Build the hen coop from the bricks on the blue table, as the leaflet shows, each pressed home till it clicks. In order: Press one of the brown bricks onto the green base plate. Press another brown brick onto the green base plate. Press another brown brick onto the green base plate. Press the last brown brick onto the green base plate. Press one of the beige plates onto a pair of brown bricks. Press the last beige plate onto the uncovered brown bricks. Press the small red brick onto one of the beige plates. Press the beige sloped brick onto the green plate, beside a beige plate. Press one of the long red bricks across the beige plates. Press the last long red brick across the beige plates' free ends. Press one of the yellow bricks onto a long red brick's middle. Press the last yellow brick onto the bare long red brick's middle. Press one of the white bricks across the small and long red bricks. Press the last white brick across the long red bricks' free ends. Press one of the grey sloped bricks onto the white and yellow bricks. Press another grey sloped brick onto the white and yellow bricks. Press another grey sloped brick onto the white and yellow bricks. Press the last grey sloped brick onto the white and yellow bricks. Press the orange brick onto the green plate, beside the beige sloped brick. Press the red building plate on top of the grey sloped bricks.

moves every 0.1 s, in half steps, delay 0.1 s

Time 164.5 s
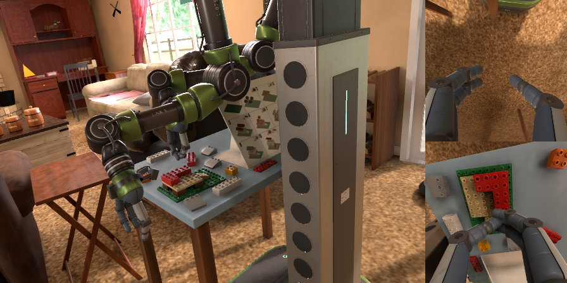C519 R469587481499600500442499581000t500492642i512509645m488509645e544525516 L443602404500600500565500424042t500530645i512471646m488471647e507530458

R652492519500502500500t500477503i500520502m500520502
R655500522
R655504525
R655506528
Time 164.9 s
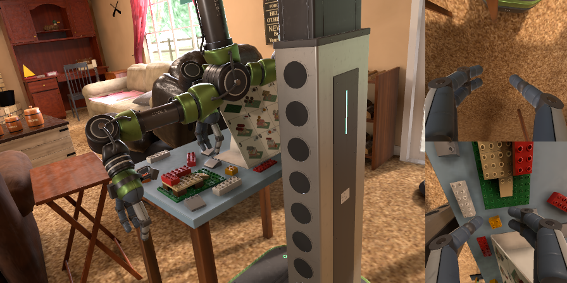C519 R495586485498600500442499582042t500469645i512528647m488528647e569531522 L443602404500600500565500424042t500530645i512471646m488471647e506530458

R652506531500498497500
R644504534500496497500
R617502533500494497500
R584500530
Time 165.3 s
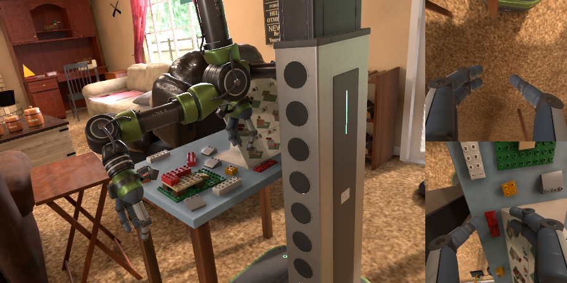C519 R520586490499600500441499581043t500469645i512529647m488529647e593530529 L443602404500600500565500424042t500530645i512471646m488471647e506530458

R547500520
hold
hold
hold
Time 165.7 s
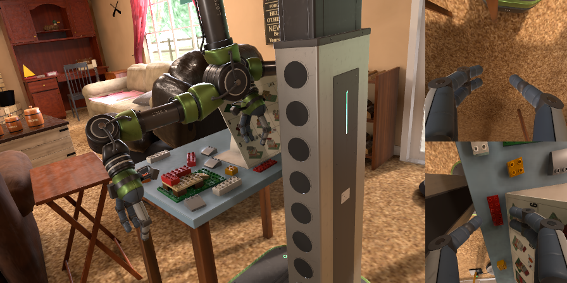C519 R526586493499600500440499580043t500469645i512529647m488529647e599529530 L443602404500600500565500424042t500530645i512471646m488471647e506530458

hold
hold
R501496499 L501496501
R501484499e500484500 L500484500e499484499
R501468499e500466500 L500466500e499466499
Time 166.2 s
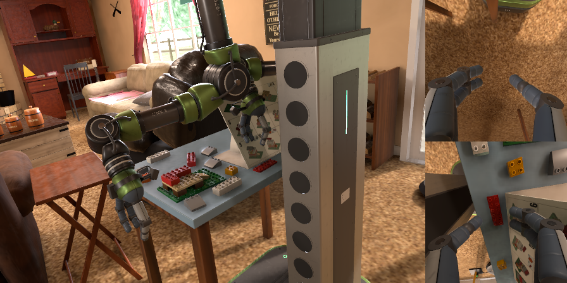C519 R526586493499600500440500580043t500469645i512529647m488529647e598529530 L443601404500600500565500424042t500530645i512471646m488471647e506530458

R501450501e500450500 L501448499e499452499
R501438501e500448500 L501436499e500448500
R501436501e500448500 L503436500e500448500
R501442499e500448500 L501442501e500448500
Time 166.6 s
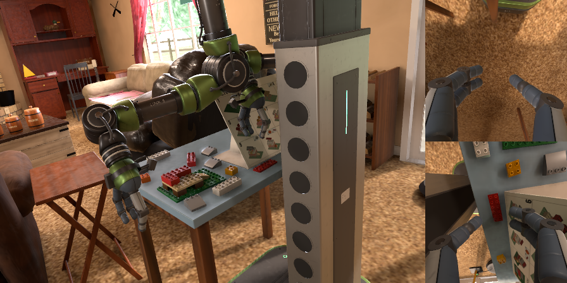C519 R526577493500600500440500580043t500469645i512529647m488529647e598520530 L443592404500600500566500424042t500530645i512471646m488471647e507521458

R501448499e500448500 L501448501e499448499
R501450499e500448500 L500450500e499448499
R500452500e500448500 L500452500e499448499
R500460500e499448499 L501460499e496448499
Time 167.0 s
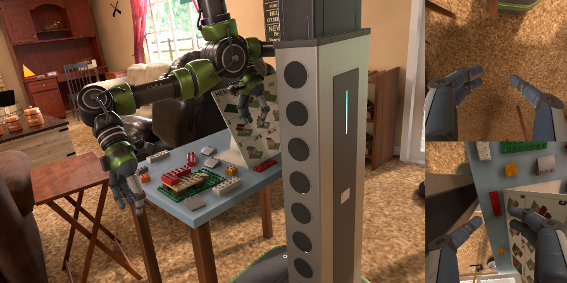C519 R526568493500600500440500580043t500469645i512529647m488529647e598511530 L443583404500600500565500424042t500530645i512471646m488471647e507512458

R500476500e499464499 L501474499e496464499
hold
hold
L501498501
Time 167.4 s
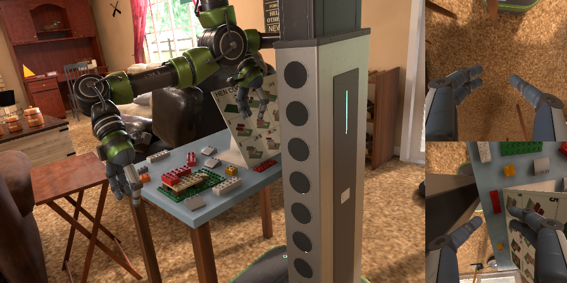C519 R526564493500600500440500580043t500469645i512529647m488529647e598506530 L443579404500600500565500424042t500530645i512471646m488471647e506508458

hold
R503498500
hold
B497494500
B491481499
B485466498
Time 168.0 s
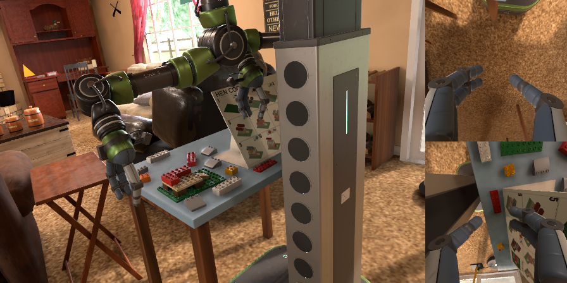C519 R527564493500600500440500580043t500469645i512529647m488529647e602506531 L444580405500600500565500424042t500530645i512471646m488471647e510508459

B481456498
B479453498
B480456497
B485466498
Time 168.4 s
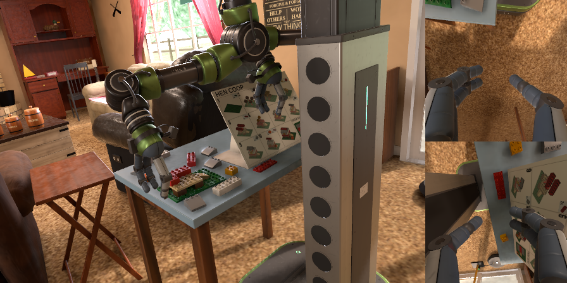C519 R548564499499600500441500580043t500469645i512529647m488529647e622506537 L464578412499600500565500424042t500530645i512471646m488471647e530508466

B492482499
hold
hold
R490500499
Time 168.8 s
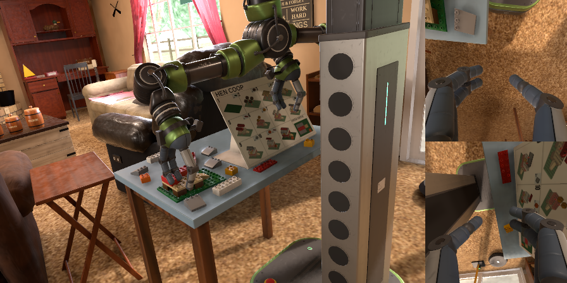C519 R554564501499600500441499581043t500469645i512529647m488529647e626506538 L471579414499600500565501424042t500530645i512471646m488471647e533508467

hold
hold
hold
hold
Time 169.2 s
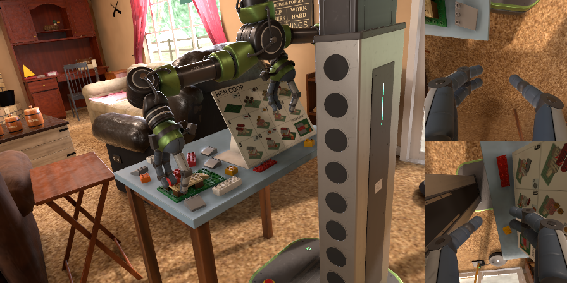C519 R553564501500600500441500581043t500469645i512529647m488529647e627506538 L470579414500600500565500424042t500530645i512471646m488471647e534508467

hold
hold
hold
hold
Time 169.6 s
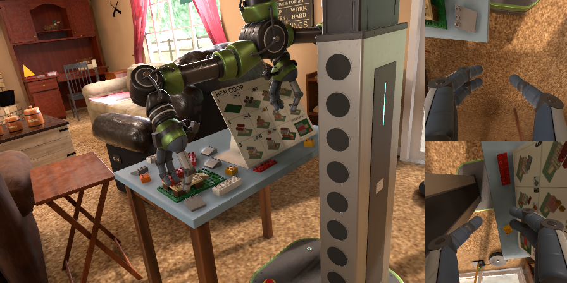C519 R553564501500600500441500581043t500469645i512529647m488529647e626506538 L470579414500600500565500424042t500530645i512471646m488471647e534508467

hold
L501510523502496504500
L496526548505492507500
L492540588507486510500
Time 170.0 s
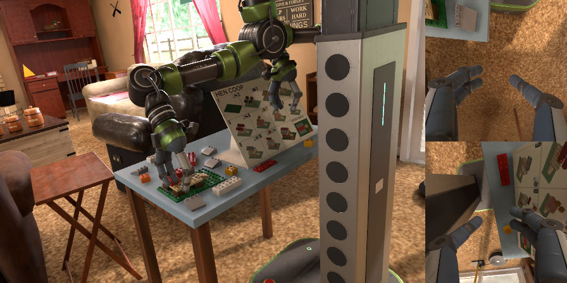C519 R554564501499600500441500581043t500469645i512529647m488529647e626506538 L470580415498600500566501425042t500530645i512471646m488471647e535508467

L491546616508482512500
L492542639508478512500
L495536650507474510500
L496528654509470508500
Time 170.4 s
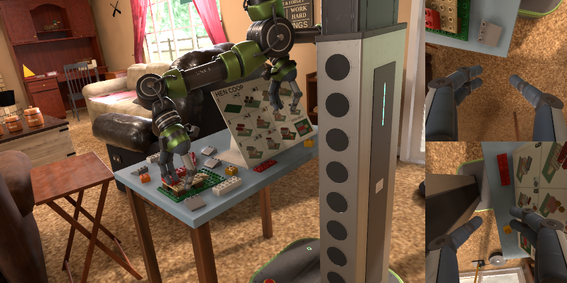C519 R553564501500600500441500581043t500469645i512529647m488529647e626506538 L468588436492600503573508432042t500530645i512471646m488471647e541507464

L499524654510470507500
L499518654509468505500
L498514653510468504500
L498510653510466501500
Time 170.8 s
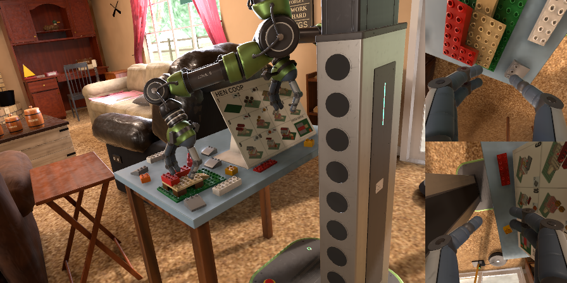C519 R554564501499600500441500581043t500469645i512529647m488529647e626506538 L467592462487599505584514447042t500530645i512471646m488471647e540507457

L499510654510466501500
L498508659510464498500
L498506659508462497500
L497506660507460493500
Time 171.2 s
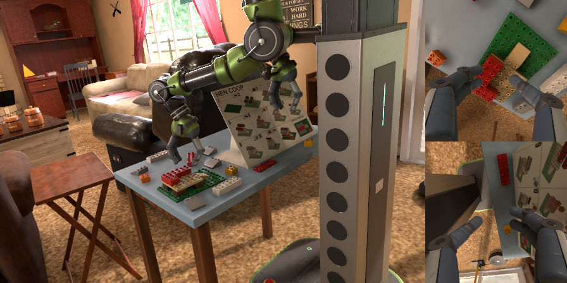C519 R553564501499600500441500581043t500469645i512529647m488529647e626506538 L467594489485599505593516466042t500530645i512471646m488471647e530508456

L497506660505458491500
L497512660504456487500
L496518652502456483500
L495522618499462480500
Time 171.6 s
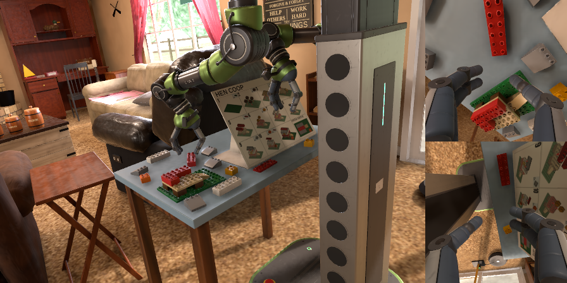C519 R553564501499600500441500581043t500469645i512529647m488529647e626506538 L466596516489599503599511491042t500530645i512471646m488471647e515508466

L496522578495472479500
L499516540497484486500
L499506516500492492500
hold
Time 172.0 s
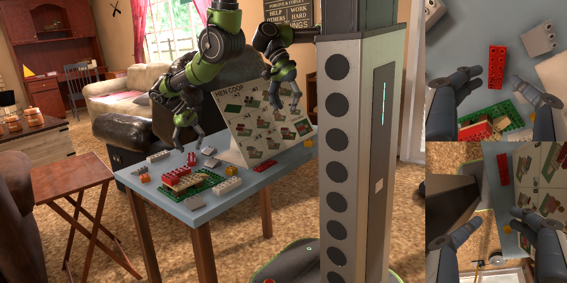C519 R553564502500600500441500581043t500469645i512529647m488529647e626506538 L466600529499600499600501506042t500530645i512471646m488471647e506506475

hold
hold
hold
hold
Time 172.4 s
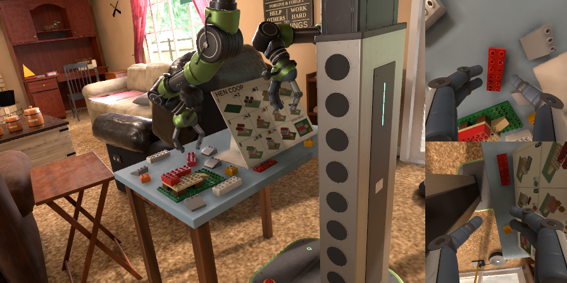C519 R554564501499600500441500581043t500469645i512529647m488529647e626506538 L466599529500600500600500507042t500530645i512471646m488471647e505506475

L500500500
L500498500
L500498500
hold
hold
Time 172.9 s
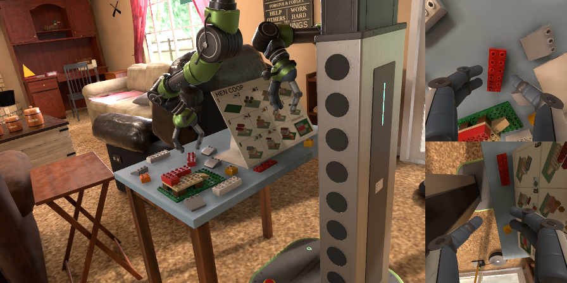C519 R553564501500600500441500581043t500469645i512529647m488529647e626506538 L466599530500600500600500507042t500530645i512471646m488471647e505506476

L501514499
L501530496
L501540496
L501540496
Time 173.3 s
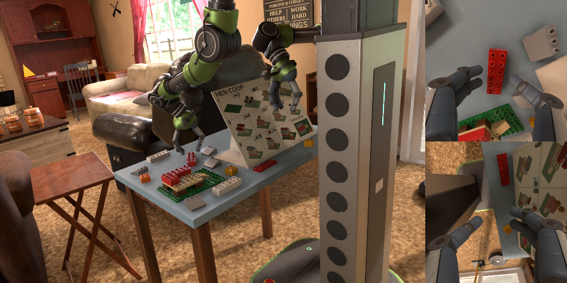C519 R553564501500600500441500581043t500469645i512529647m488529647e626506538 L466604529500600500600500507042t500530645i512471646m488471647e503506477

L501532499
L501520499
L501510499
hold
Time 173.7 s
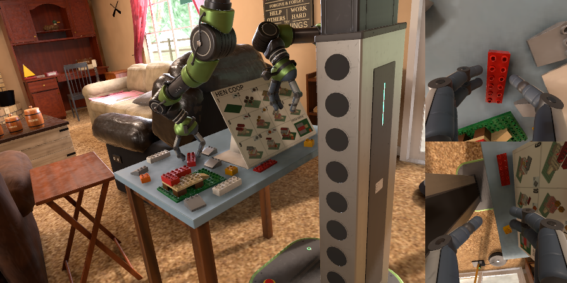C519 R553564501500600500441500581043t500469645i512529647m488529647e626506538 L466608529500600500600500507042t500530645i512471646m488471647e501505479

hold
Lt500496500i500504500m500504500
Lt500489500i500512500m500512500
Lt500489500m500512500
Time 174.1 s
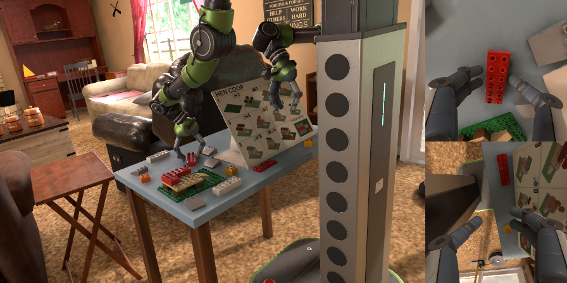C519 R553564501500600500441500581043t500469645i512529647m488529647e626506538 L466608529500600500600500507034t500526645i512475647m488475647e501505479

Lt500498500i500502500m500502500
Lt500488496i500508497m500509497
Lt500476488i500518492m500518492
Lt500469483i500524489m500525489
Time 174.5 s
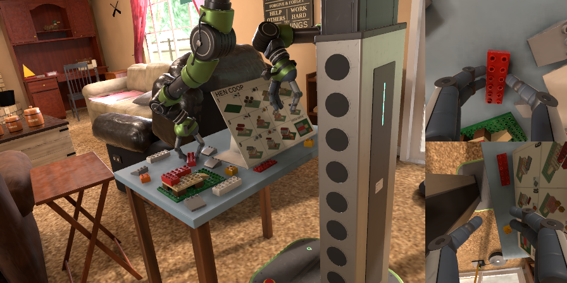C519 R553564501500600500441500581043t500469645i512529647m488529647e626506538 L466608529500600500600500507026t500521645i512478646m488478646e501505479

Lt500471485i500524490
Lt500471486i500526489m500526489
Lm500527489
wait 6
L503486500
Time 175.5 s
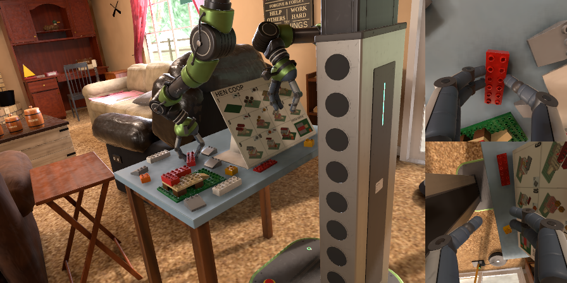C519 R553564501500600500441500581043t500469645i512529647m488529647e626506538 L466608529500600500600500507025t500520643i512478646m488478646e501505479

L503472500
L503458497500502503500
L503452494500502506500
L505450483503508514500
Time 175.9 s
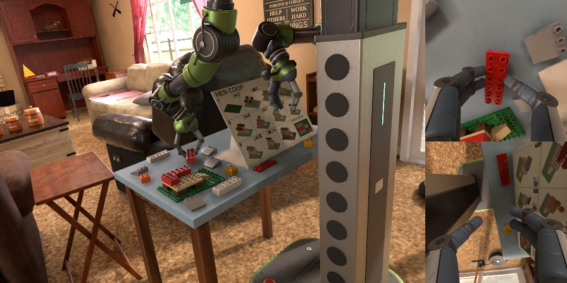C519 R553564501500600500441500581043t500469645i512529647m488529647e626506538 L466603529499600500600501506025t500520643i512478646m488478646e505506476

L507452466508514521500
L509456440508524524500
L508462420505532524500
L507470406501536520500
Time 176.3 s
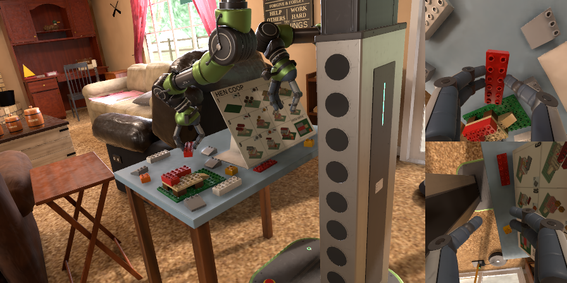C519 R553564501500600500441500581043t500469645i512529647m488529647e626506538 L466595521487599505599514495025t500520643i512478646m488478646e517509464

L509478399499538516500
L508486396496538513500t500472487i500527489
L508492396495540512500
L506496396493540510500
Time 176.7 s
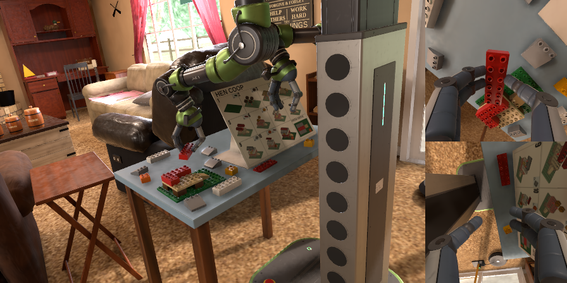C519 R553564501500600500441500581043t500469645i512529647m488529647e626506538 L467592503480598509593522472025t500520644i512478646m488478646e529508455

L504500398493540507500
L506502399492538503500
L506504402492538500500
L505504406490538496500
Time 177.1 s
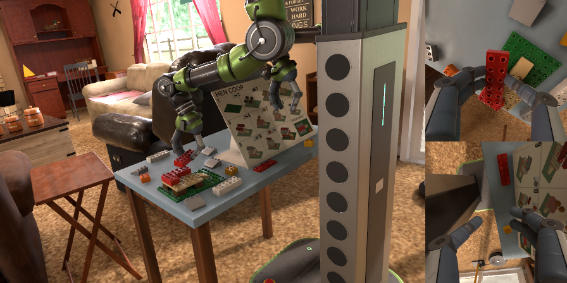C519 R553564501499600500441500581043t500469645i512529647m488529647e626506538 L468592486479597510584523450025t500520644i512478646m488478646e538507452

L503504411488538495500
L505504418487540491500
L507504425487540488500
L506504443487538485500
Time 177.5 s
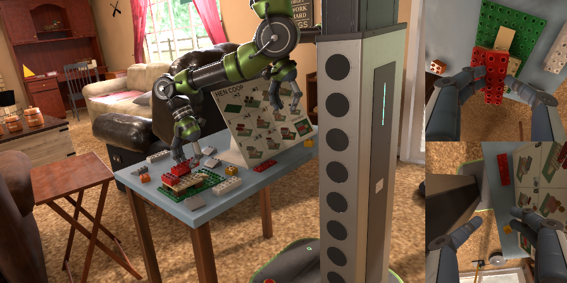C519 R553564501499600500441500581043t500469645i512529647m488529647e626506538 L469592471487599509570515431025t500520644i512478646m488478646e542506454

L504506463488532484500
L502520483491522489500
L501534493
L501530499
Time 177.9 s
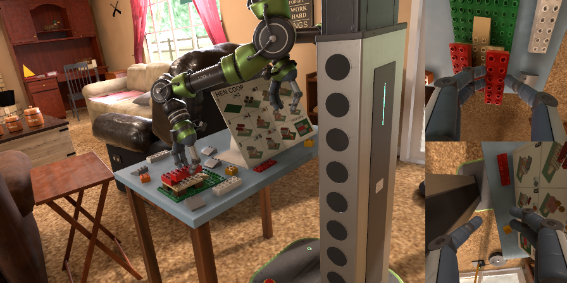C519 R553564501499600500441500581043t500469645i512529647m488529647e626506538 L470595466495600505560507420025t500520644i512478646m488478646e539507455

L500516500
hold
hold
hold
L497502506500498497500
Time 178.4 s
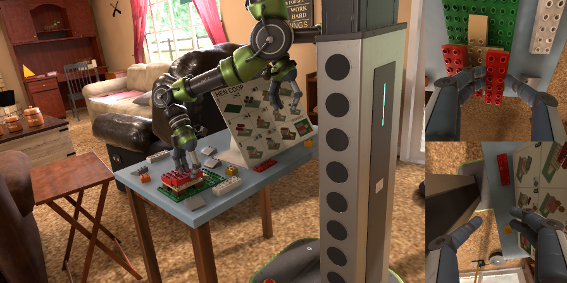C519 R553564501499600500441500581043t500469645i512529647m488529647e626506538 L470598466495600504560506420025t500520644i512478646m488478646e538507456

L495504509
L495508509500498497500
L499508504t500473488m500527488
L499508501
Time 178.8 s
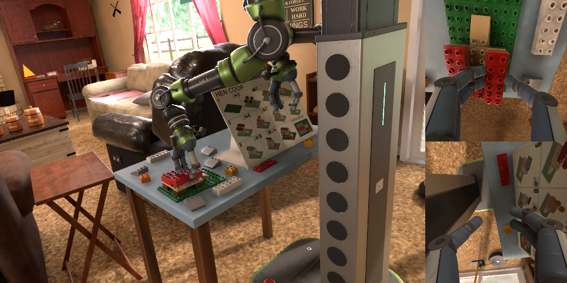C519 R553564501500600500441500581043t500469645i512529647m488529647e626506538 L469599468496600504560505421025t500520644i512478646m488478646e536508456

L500508500
L501506499
L503502497
hold
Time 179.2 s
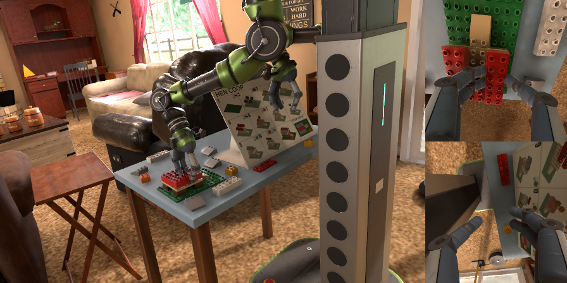C519 R553564501499600500441500581043t500469645i512529647m488529647e626506538 L469600468496600504561505421025t500521644i512479646m488479646e535508456

L503500500
L503500503
L502500504
L499500504
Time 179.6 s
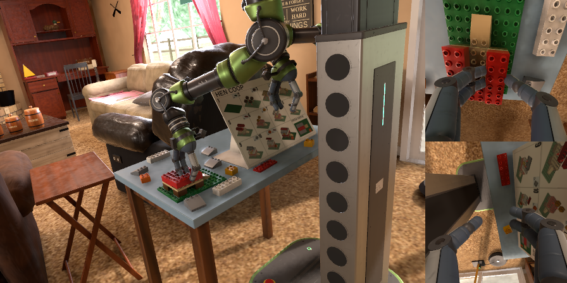C519 R553564501500600500441500581043t500469645i512529647m488529647e626506538 L469600468496600504561505421025t500521644i512479646m488479646e536508456

L496500502
L496500499
L498502496
L501504496
